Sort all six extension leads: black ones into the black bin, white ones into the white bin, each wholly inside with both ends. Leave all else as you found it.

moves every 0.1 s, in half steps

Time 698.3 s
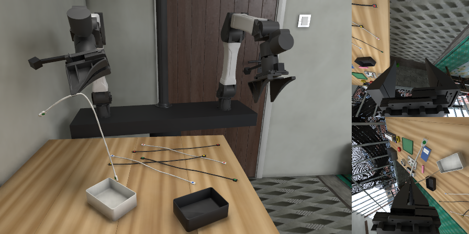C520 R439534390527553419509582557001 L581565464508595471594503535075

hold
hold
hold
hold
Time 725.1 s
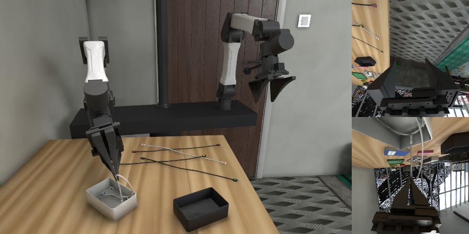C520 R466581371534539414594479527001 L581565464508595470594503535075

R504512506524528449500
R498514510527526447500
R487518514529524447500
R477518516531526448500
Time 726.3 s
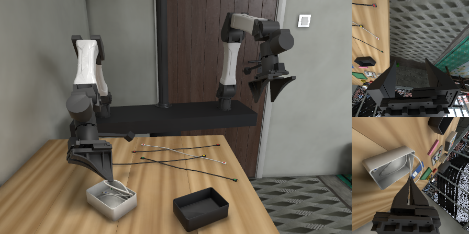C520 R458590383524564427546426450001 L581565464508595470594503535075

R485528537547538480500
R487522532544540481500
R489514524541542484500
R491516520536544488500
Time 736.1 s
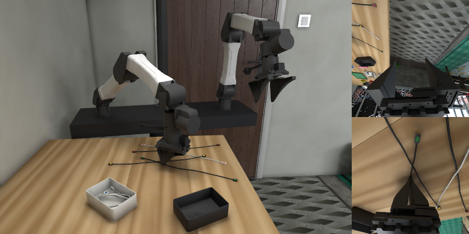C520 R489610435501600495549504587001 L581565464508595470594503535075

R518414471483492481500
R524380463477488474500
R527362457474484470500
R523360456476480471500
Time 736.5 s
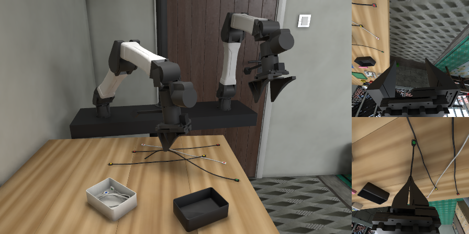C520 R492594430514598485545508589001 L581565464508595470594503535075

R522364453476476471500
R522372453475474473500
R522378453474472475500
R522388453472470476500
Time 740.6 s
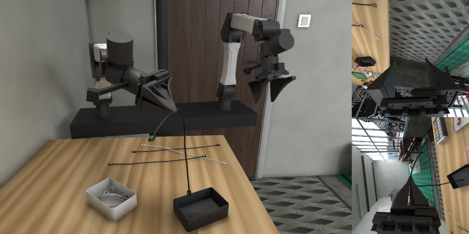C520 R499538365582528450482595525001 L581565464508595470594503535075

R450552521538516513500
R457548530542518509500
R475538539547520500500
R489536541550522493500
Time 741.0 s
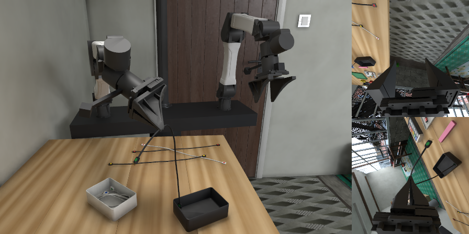C520 R494548370576544452481586548001 L581565464508595470594503535075

R506540543553524485500
R523536544551524482500
R538532542545524479500
R546534539542524480500
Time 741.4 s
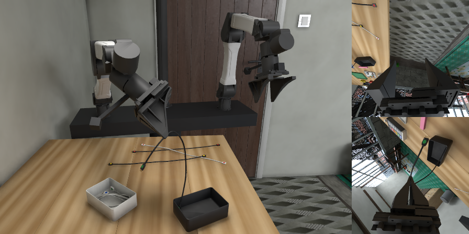C520 R497557377574551457499565576001 L581565464508595470594503535075

R547536536539522483500
R547534531534520485500
R543536522526516488500
R536534517519510492500
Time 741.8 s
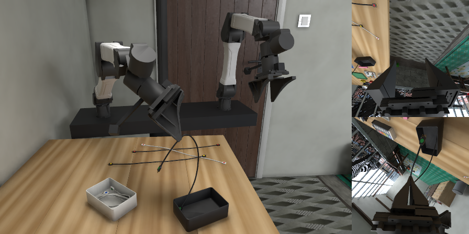C520 R505561382574552458513550586001 L581565464508595470594503535075

R527532513513502495500
R521532508508496497500
R518528504503490495500
R519524502499488493500
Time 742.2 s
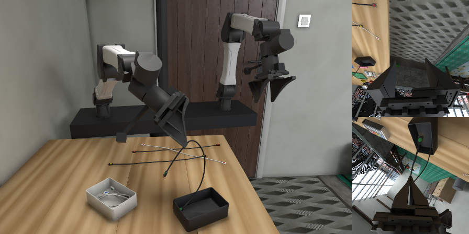C520 R507566384576552462513545588001 L581565464508595470594503535075

R525524503494484493500
R522528499493486492500
R524528496492488489500
R529532494494490488500
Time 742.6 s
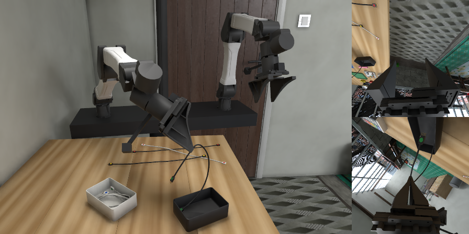C520 R511569384581547466509548587001 L581565464508595470594503535075

R531530490498494486500
R534532489501498483500
R540534490509502482500
R545536493516508481500
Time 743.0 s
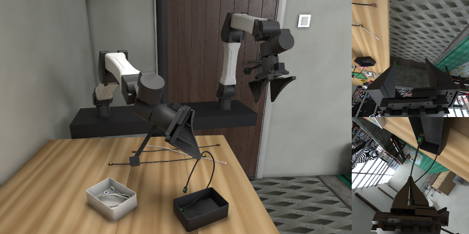C520 R517573381586538467513547587001 L581565464508595470594503535075

R550534497524514478500
R552530502531520477500
R550522506535526477500
R548514507541530475500
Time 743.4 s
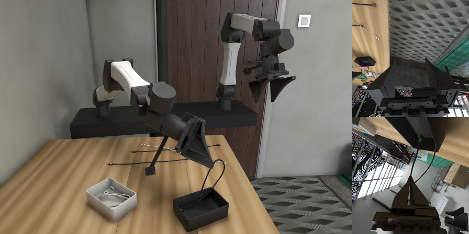C520 R525578382587534463527530591001 L581565464508595470594503535075

R540510510545534475500
R530508512551538476500
R518508513555540477500
R509506513557540478500
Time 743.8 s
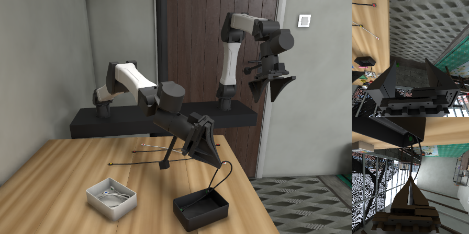C520 R530579384583533454549498587001 L581565464508595470594503535075

R499510511558536476500
R489514508559532473500
R484510506559526468500
R471510495559526468500
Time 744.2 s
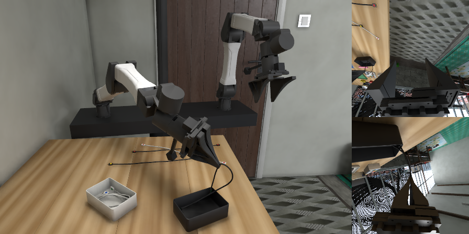C520 R529580385579537451561457566001 L581565464508595470594503535075

R462508487558526466500
R456508481556526467500
R453520482555528468500
R451524481556530471500
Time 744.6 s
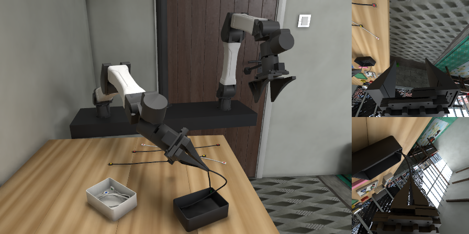C520 R521582382578538451558428537001 L581565464508595470594503535075

R453530482555532473500
R457526484551532476500
R463528485550532479500
R467534486550532484500
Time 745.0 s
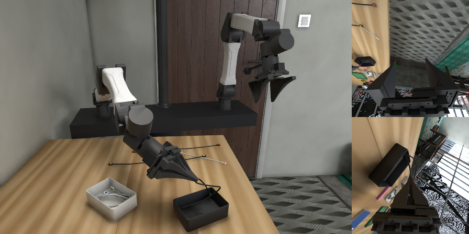C520 R515587380575543449552415505001 L581565464508595470594503535075

R468534487551532486500
R471540491553532490500
R475542493554534493500
R479540497554536494500
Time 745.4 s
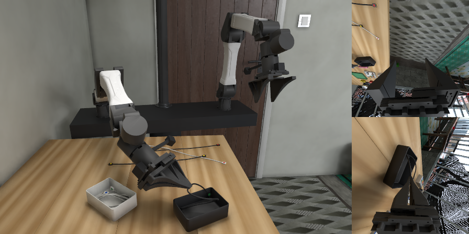C520 R510592378568554450542416466001 L581565464508595470594503535075

R484532501551538495500
R485524499547540498500
R486522493540542499500
R491520491536542499500
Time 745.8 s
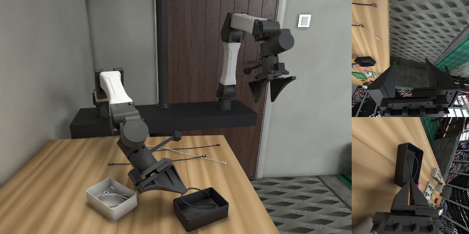C520 R508596377557566451529428436001 L581565464508595470594503535075

R495520491528540498500
R500520491522538499500
R502522492516532499500
R502520492513528500500
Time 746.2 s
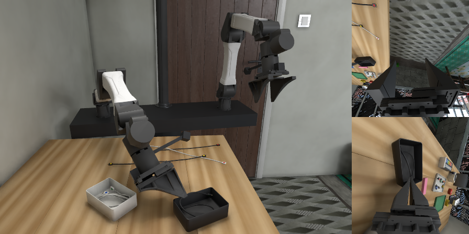C520 R507597375547571448512436424001 L581565464508595470594503535075

hold
hold
hold
R499510502502502501500
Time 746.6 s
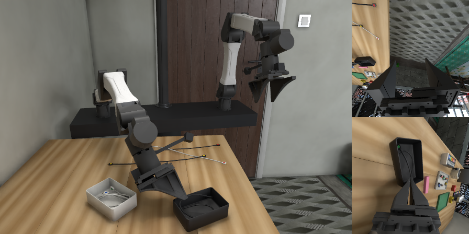C520 R507598375545572447508438422001 L581565464508595470594503535075

hold
hold
hold
hold
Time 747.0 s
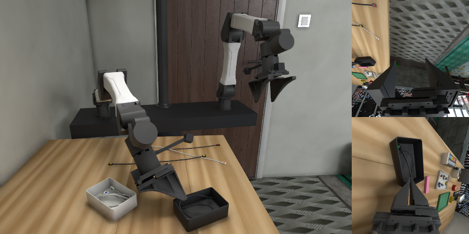C520 R507598375545572447508438422001 L581565464508595470594503535075

hold
R501506503502500501512
hold
hold
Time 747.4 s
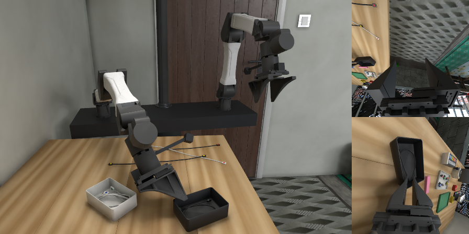C520 R507599375544573447508438422013 L581565464508595470594503535075

hold
hold
hold
hold
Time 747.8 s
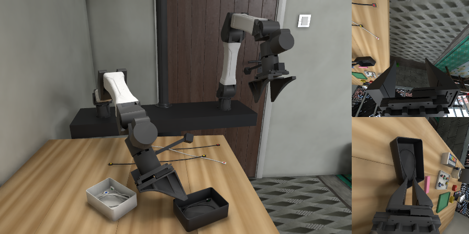C520 R507599375544572447508438422013 L581565464508595470594503535075

hold
R496496505500498504500
R489486508498492510500
R485472517494486517500
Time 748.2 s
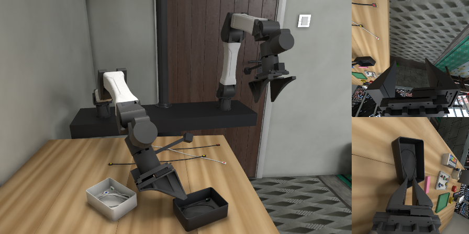C520 R506598375543574448512438422013 L581565464508595470594503535075

R478454523492480521500
R470432526493482519500
R463422531493488514500
R461420537494490513500
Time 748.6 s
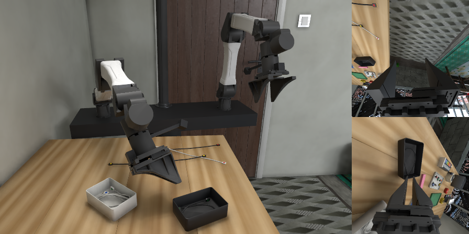C520 R502590379541576449525437426013 L581565464508595470594503535075

R460430543496486514500
R461450550493472523500
R460474556490456535503
R460494561488440545500
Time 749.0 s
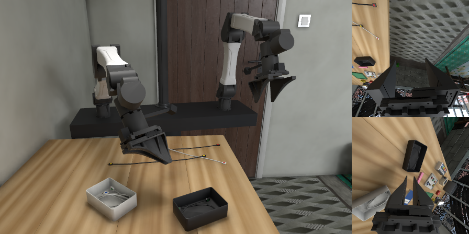C520 R495580389538580453548439437016 L581565464508595470594503535075

R457508564487430551500
R453514562486424553500
R455510558487420551500
R459506558486416549500
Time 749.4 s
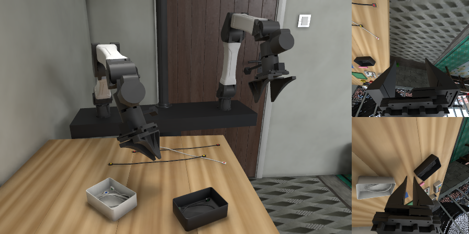C520 R488584399532587463583456466016 L581565464508595470594503535075

R464504558487414547503
R463512560489412546500
R463516560493410543500
R460516565494410541500
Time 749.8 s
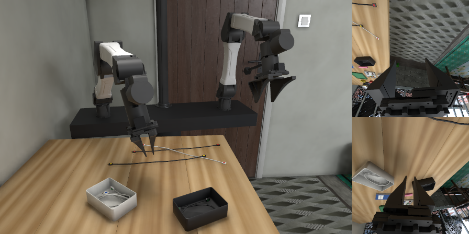C520 R481587410523594473596483523019 L581565464508595470594503535075

R458514566496408540503
R457516568498408537500
R459520564501406536500
R459526564502404534500
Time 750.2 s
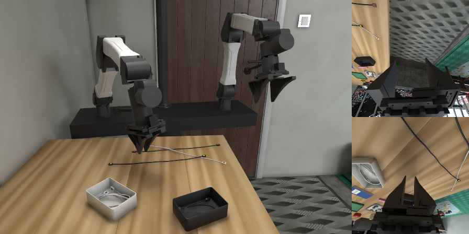C520 R474591422514598483570503571022 L581565464508595470594503535075

R460528561503404530500
R463528555505408527500
R468528549506414525500
R474528541508424521500
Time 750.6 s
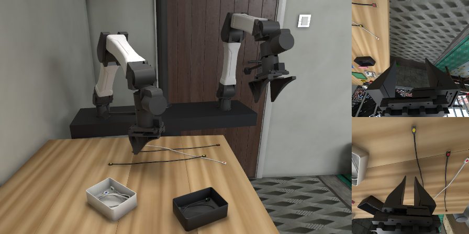C520 R468596430505599491529507596022 L581565464508595470594503535075

R477528535508434517500
R483520527506450512500
R488512521503464508500
R495504511502478505500
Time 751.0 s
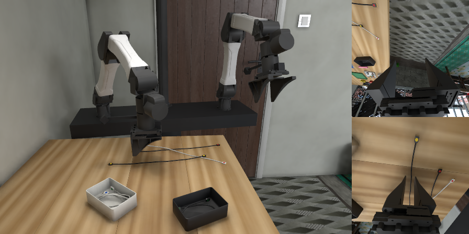C520 R465600436498600496494504600022 L581565464508595470594503535075

R497502505501488503500
R496498503499494502500
R496498503
hold
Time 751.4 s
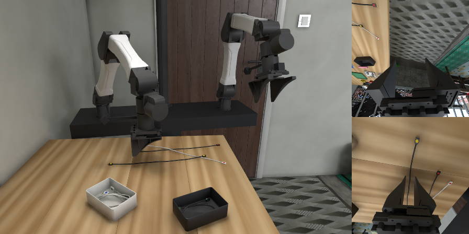C520 R464601436497600497491503600022 L581565464508595470594503535075

hold
R502506501498498499500
R501518503498496499500
R499530502498494499500
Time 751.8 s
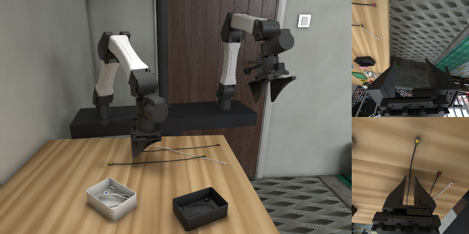C520 R464602437498600497490503599022 L581565464508595470594503535075

R497536501498494499500
R497536501499494502500
R499536502
R497532501
